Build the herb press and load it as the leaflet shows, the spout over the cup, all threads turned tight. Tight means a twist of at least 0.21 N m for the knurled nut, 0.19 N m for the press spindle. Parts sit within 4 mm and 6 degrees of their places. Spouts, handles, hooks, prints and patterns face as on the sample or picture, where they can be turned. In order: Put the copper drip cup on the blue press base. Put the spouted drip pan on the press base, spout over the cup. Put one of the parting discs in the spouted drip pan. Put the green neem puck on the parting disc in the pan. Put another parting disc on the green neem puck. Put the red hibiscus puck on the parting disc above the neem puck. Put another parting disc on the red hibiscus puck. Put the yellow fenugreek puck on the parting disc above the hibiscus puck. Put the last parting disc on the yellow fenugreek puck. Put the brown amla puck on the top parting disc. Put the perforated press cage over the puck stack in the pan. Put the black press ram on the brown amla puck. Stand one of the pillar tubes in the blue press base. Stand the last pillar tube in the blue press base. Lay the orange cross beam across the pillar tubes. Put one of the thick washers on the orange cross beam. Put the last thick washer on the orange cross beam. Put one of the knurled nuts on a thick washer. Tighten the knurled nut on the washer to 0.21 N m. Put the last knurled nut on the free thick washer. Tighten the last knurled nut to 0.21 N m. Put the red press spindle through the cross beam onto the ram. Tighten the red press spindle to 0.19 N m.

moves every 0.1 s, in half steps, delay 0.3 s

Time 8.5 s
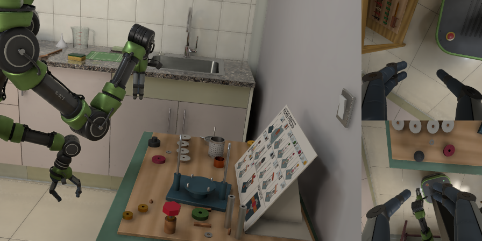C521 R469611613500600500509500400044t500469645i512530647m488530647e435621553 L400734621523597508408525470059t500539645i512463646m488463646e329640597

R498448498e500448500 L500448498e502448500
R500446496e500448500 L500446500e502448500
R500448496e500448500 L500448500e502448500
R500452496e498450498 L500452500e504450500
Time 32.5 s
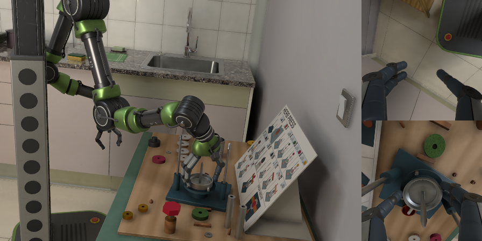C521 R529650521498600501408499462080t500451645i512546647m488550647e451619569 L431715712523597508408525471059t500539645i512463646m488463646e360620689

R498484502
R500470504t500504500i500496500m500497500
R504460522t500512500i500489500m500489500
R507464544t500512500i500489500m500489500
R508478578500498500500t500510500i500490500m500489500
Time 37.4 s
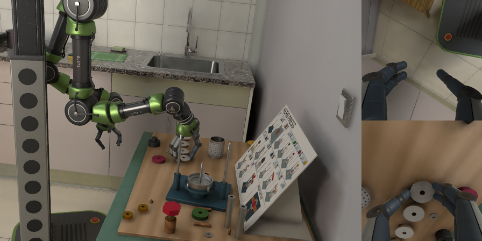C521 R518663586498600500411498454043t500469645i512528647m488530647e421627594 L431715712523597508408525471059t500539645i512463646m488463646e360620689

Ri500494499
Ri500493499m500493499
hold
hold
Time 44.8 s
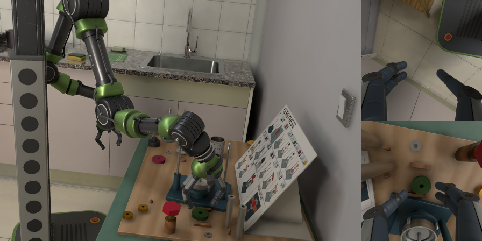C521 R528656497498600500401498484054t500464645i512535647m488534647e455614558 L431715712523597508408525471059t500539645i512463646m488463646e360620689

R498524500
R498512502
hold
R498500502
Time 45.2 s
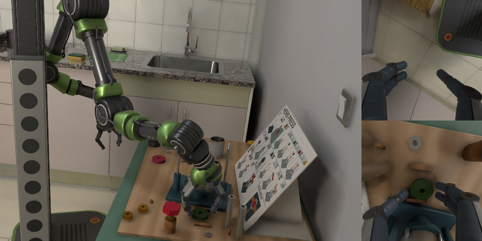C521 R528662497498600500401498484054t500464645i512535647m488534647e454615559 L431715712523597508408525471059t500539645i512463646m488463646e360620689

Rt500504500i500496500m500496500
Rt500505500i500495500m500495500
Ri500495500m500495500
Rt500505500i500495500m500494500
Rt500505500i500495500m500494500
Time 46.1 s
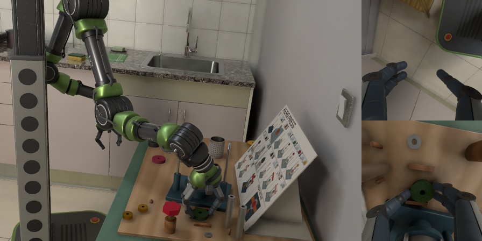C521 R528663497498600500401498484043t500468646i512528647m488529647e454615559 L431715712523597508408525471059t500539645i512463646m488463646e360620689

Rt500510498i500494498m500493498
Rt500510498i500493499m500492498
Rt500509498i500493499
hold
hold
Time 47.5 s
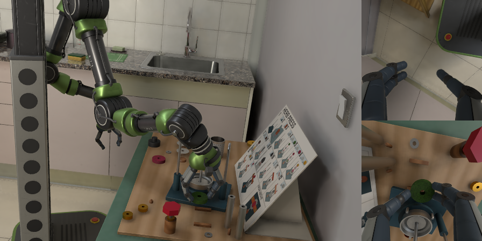C521 R525646501499600499402499481041t500470645i512528647m488528647e453616560 L431715712523597508408525471059t500539645i512463646m488463646e360620689

R516436578502492502500
R529464571
R531488557500496500500
R521510536
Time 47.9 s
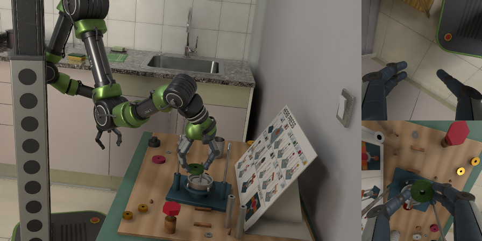C521 R523630513499600499403499476041t500470645i512528647m488528647e454617563 L431715712523597508408525471059t500539645i512463646m488463646e360620689

R512520520
R504516508502498500500
R500508504
hold
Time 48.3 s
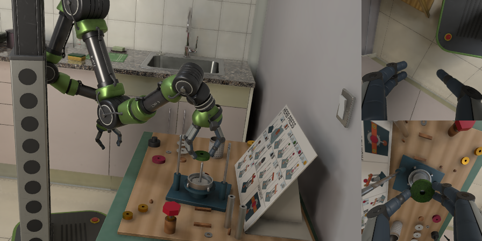C521 R527628522498600499404498473041t500470645i512528647m488528647e455617566 L431715712523597508408524471059t500539645i512463646m488463646e360620689

hold
hold
R498504500498500498500
R498512500
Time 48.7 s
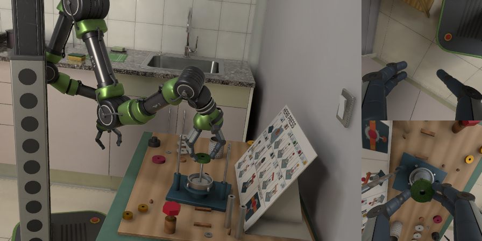C521 R528630523498600500404498473041t500470645i512528647m488528647e455617566 L431715712523597508408525471059t500539645i512463646m488463646e360620689

R498522502
R498528502
R498536502
R496544502
R498546502
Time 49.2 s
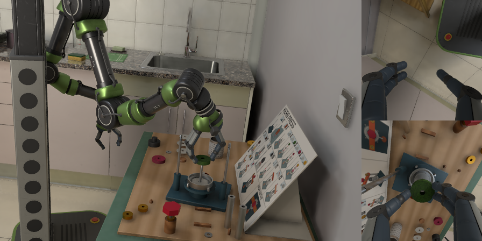C521 R528632522499600499404499473041t500470645i512528647m488528647e454618567 L431715712523597508408525471059t500539645i512463646m488463646e360620689

R498546502498500500500
R498540502
R496532500t500507499i500495499m500494499
R496518500t500502500i500498500m500498500
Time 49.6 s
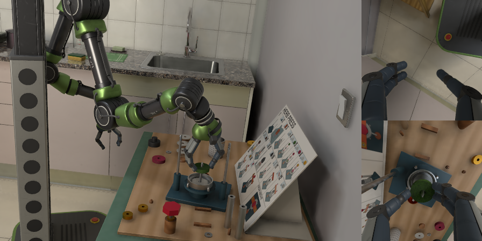C521 R528641522499600499404499473041t500470645i512528647m488528647e451620570 L431715712523597508408525471059t500539645i512463646m488463646e360620689

Rt500499500i500501500m500501500
R498500502t500498500i500502500m500502500
Rt500497500i500504500m500503500
Rt500496500i500504500m500504500
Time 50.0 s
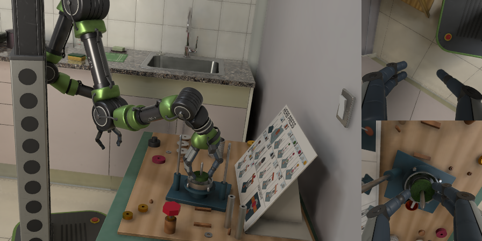C521 R528646522499600498404498473042t500469646i512529647m488528647e450620571 L431715712523597508408525471059t500539645i512463646m488463646e360620689

Rt500497500i500504500m500504500
hold
hold
hold
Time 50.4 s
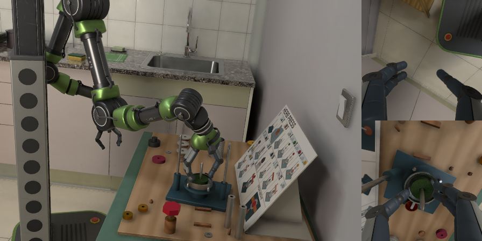C521 R528646522499600498404499473049t500466645i512532647m488532647e450621571 L431715712523597508408525471059t500539645i512463646m488463646e360620689

R500486504
R502476510500498500500t500499500i500501500m500501500
R509472536500496500500
R513482566500492500500
R510498596500488500500
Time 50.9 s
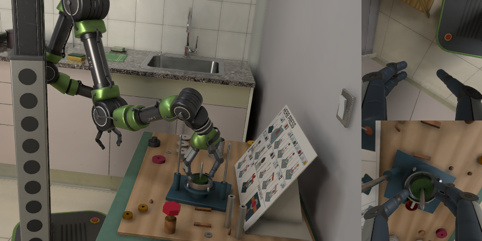C521 R528645523499600498404499472052t500465645i512534647m488534647e450620571 L431715712523597508408525471059t500539645i512463646m488463646e360620689

R502510612502486500500
R489518620502484500500
R477522622502482500500
R467522619500480500500
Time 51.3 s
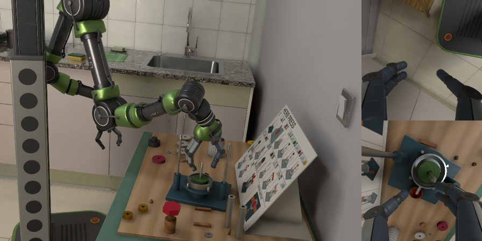C521 R530644537499600498406498467053t500464645i512535647m488534647e448622576 L431715712523597508408525471059t500539645i512463646m488463646e360620689

R461522619502480500500
R459518619502478500500
R459516619502480500500
R463510619502480500500
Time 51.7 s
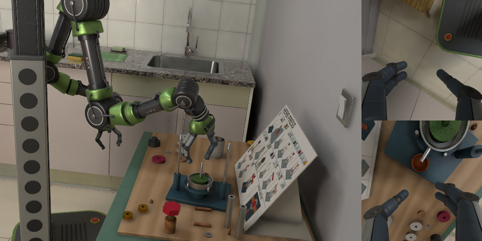C521 R525647558499600498410498456053t500464645i512535647m488534647e439626586 L431715712523597508408525471059t500539645i512463646m488463646e360620689

R465508619502480500500
R473506619502482500500
R480506614502484500500
R490510600502488500500
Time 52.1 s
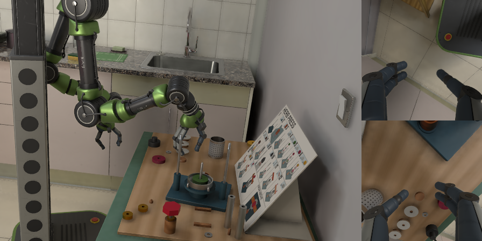C521 R519650579499600499416498445053t500464645i512535647m488534647e428627592 L431715712523597508408525471059t500539645i512463646m488463646e360620689

R496514582502490500500
R501520556502494500500
R501522532502496500500
R502518514500498500500
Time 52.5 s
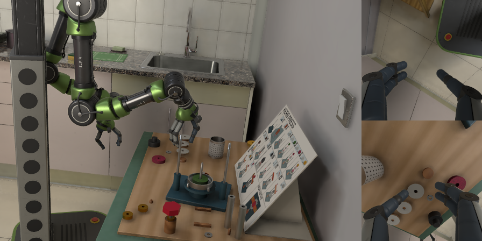C521 R516652597499600499421498438053t500464645i512535647m488534647e423627594 L431715712523597508408525471059t500539645i512463646m488463646e360620689

hold
hold
hold
hold
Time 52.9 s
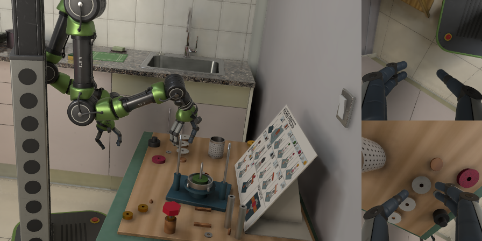C521 R517655601499600499422498437053t500464645i512535647m488534647e422627594 L431715712523597508408525471059t500539645i512463646m488463646e360620689

hold
hold
R500500498
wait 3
R498508500
R498518500
R496530500
R498536500
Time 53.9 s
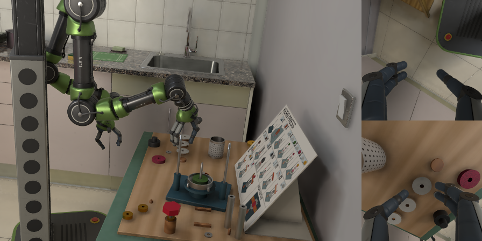C521 R517655601499600499422498437053t500464645i512535647m488534647e422627594 L431715712523597508408525471059t500539645i512463646m488463646e360620689

R498534500
R498528500
hold
R498506500
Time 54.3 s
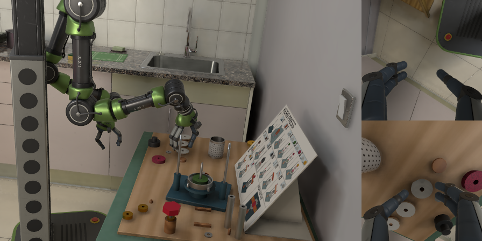C521 R517661601499600499422498437053t500464645i512535647m488534647e420627594 L431715712523597508408525471059t500539645i512463646m488463646e360620689

hold
Rt500504500i500496500m500495500
Rt500505500i500495500
Rt500505500i500495500m500495500
Rt500505500i500495500m500494500
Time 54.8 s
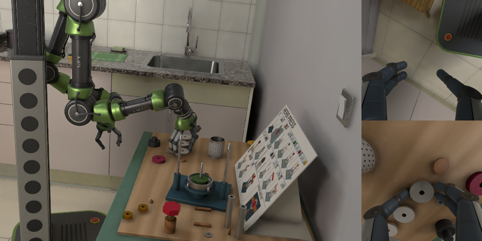C521 R517663601499600499422498437052t500465645i512534647m488534647e420627594 L431715712523597508408525471059t500539645i512463646m488463646e360620689

Rt500505500i500494500m500494500
Rt500499500i500494500m500499500
Rt500502499i500498499m500498499
Rt500506499i500497499m500496499
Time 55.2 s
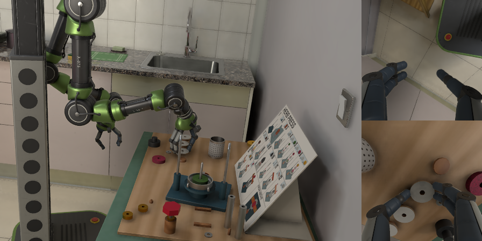C521 R517663601499600499422498437042t500470646i512529647m488529647e420627594 L431715712523597508408525471059t500539645i512463646m488463646e360620689

Rt500511497i500496498m500493498
Ri500494498
R498500500i500493498m500492498
hold
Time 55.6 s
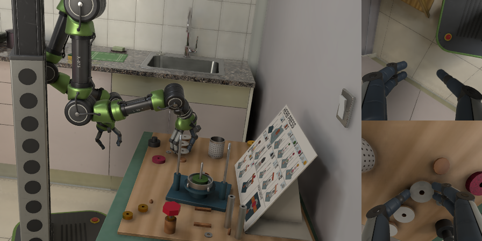C521 R517663601499600499422498437041t500470645i512528647m488528647e420627594 L431715712523597508408525471059t500539645i512463646m488463646e360620689

hold
R498484500
R500468494
R501454470
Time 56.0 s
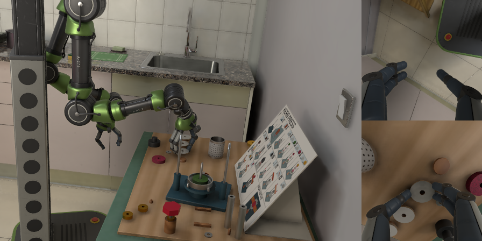C521 R517663601499600499422498437040t500471645i512528646m488528647e420627594 L431715712523597508408525471059t500539645i512463646m488463646e360620689

R503450442502504500500
R508450410502506500500
R514450390500508500500
R521448380500508500500
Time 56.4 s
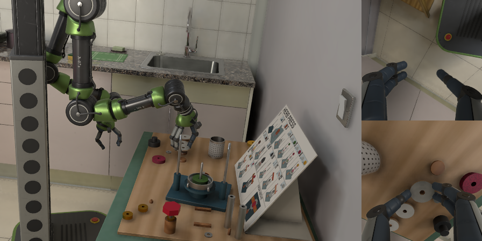C521 R517658599499600499422499437040t500471645i512528646m488528647e421627594 L431715712523597508408525471059t500539645i512463646m488463646e360620689

R525448378498510500500
R529446379498512502500
R531446381498512502500
R532444383500512500500
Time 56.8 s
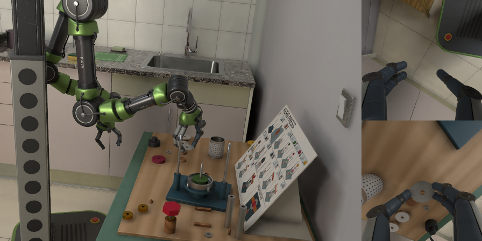C521 R521648577499600500419499441040t500471645i512528646m488528647e431627591 L431715712523597508408525471059t500539645i512463646m488463646e360620689

R532442383500512500500
R530440383498512500500
R526442383498510500500
R518448382498510500500
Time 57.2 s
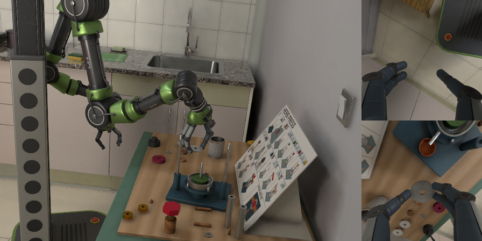C521 R527639556499600500415499447040t500471645i512528646m488528647e445624582 L431715712523597508408525471059t500539645i512463646m488463646e360620689

R508456382500510500500
R492476394500508500500
R482494412498506500500
R477514442498504500500
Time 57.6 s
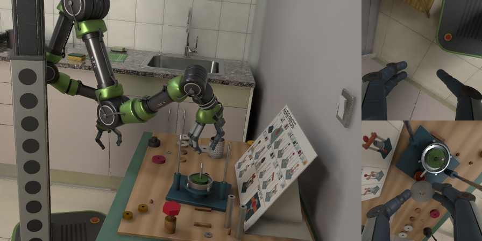C521 R531631538499600500412499452040t500471645i512528646m488528647e454620573 L431715712523597508408525471059t500539645i512463646m488463646e360620689

R481520468
R488516488
hold
hold
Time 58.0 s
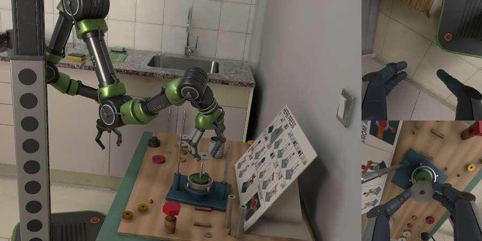C521 R528631523498600500410498456040t500471645i512528646m488528647e456616565 L431715712523597508408525471059t500539645i512463646m488463646e360620689

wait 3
R496498504
hold
R496496504
hold
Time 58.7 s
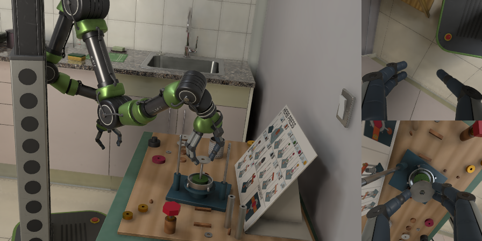C521 R528632522498600500410498456040t500471645i512528646m488528647e456617565 L431715712523597508408525471059t500539645i512463646m488463646e360620689

hold
hold
R500506502500502500500
R500516502500502502500
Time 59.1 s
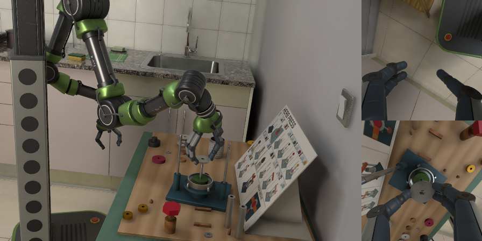C521 R528632523498600500410498456040t500471645i512528646m488528647e456617565 L431715712523597508408525471059t500539645i512463646m488463646e360620689

R500528502
R498534502
R498544502
R498548500
R498546500
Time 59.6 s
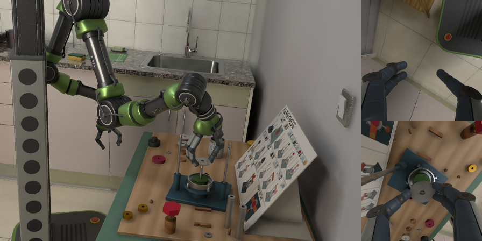C521 R528635523497600500410497456040t500471645i512528646m488528647e455617566 L431715712523597508408525471059t500539645i512463646m488463646e360620689

R496540502t500506499i500494499m500494499
R496524502t500502500i500498500m500498500
Rt500499500i500501500m500501500
Rt500498500i500502500m500502500
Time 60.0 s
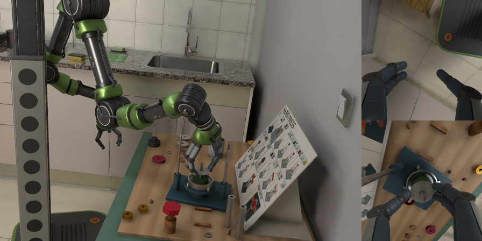C521 R528644522497600500410497456040t500471645i512528646m488528647e453619568 L431715712523597508408525471059t500539645i512463646m488463646e360620689

Rt500497500i500504500m500503500
Rt500497500i500504500m500504500
Rm500504500
Rt500498500
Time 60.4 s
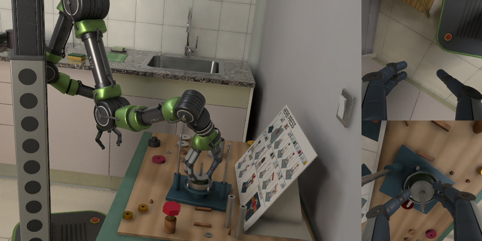C521 R528646523497600500410497456043t500469645i512530647m488530647e452619568 L431715712523597508408525471059t500539645i512463646m488463646e360620689

hold
Ri500501500
hold
Rt500499501
hold
Rt500499500
R498496502
R500486504
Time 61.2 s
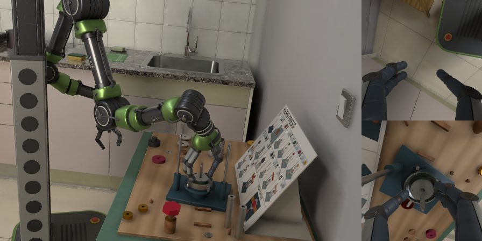C521 R528646523497600500410497456052t500465646i512534647m488534647e452619568 L431715712523597508408525471059t500539645i512463646m488463646e360620689

R502476512t500499500i500501500m500501500
R505474538500496500500
R505484566500492500500
R494498596500488500500i500501500
R482510612500486498500
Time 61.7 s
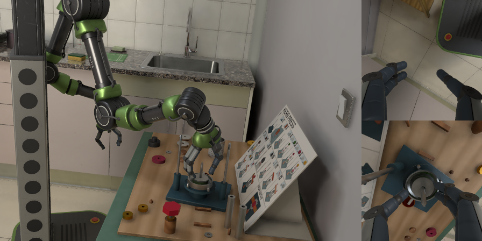C521 R528643525497600500410497456053t500464645i512534647m488534647e453619569 L431715712523597508408525471059t500539645i512463646m488463646e360620689

R463516619500484498500
R448518615502482498500
R434516609502482500500
R426516602502480500500
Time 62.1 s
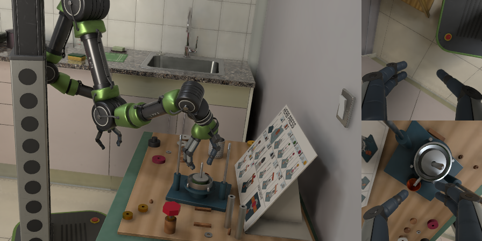C521 R526645542498600499414498449053t500464645i512535647m488534647e446623578 L431715712523597508408524471059t500539645i512463646m488463646e360620689

R420514600500480500500
R416514596500480500500
R414512592502482500500
R416514584502484500500
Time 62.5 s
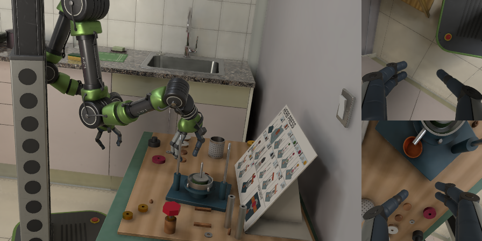C521 R514648561499600499421498439054t500464645i512535647m488534647e432627589 L431715712523597508408525471059t500539645i512463646m488463646e360620689

R426518574502488500500
R441522561500490500500
R461526541
R477526524500496500500
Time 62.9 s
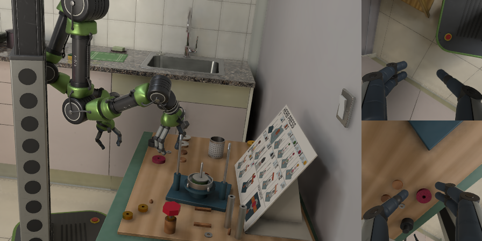C521 R499650576499600499427498432054t500464645i512535647m488534647e414627597 L431715712523597508408525471059t500539645i512463646m488463646e360620689

R490520510502498500500
hold
hold
hold
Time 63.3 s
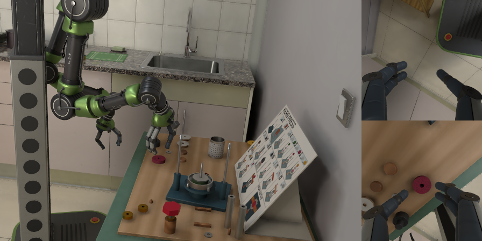C521 R494655582499600499429498429054t500464645i512535647m488534647e406626600 L430715712523597508408525471059t500539645i512463646m488463646e360620689

hold
hold
hold
R502500498
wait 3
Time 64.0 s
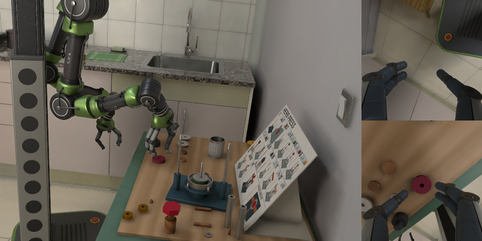C521 R494655582499600499429499429054t500464645i512535647m488534647e406626600 L430715712523597508408525471059t500539645i512463646m488463646e360620689

R498508500
R498518500
R496532502498500500500
R498538502
R498536500
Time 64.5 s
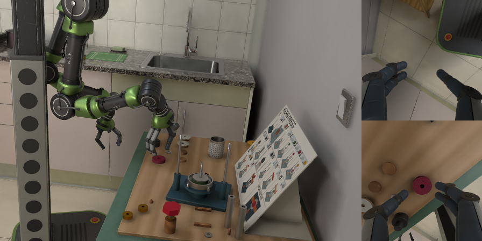C521 R494656581499600499429499429054t500464645i512535647m488534647e406625600 L431715712523597508408525471059t500539645i512463646m488463646e360620689

R498528500
hold
R498506500
hold
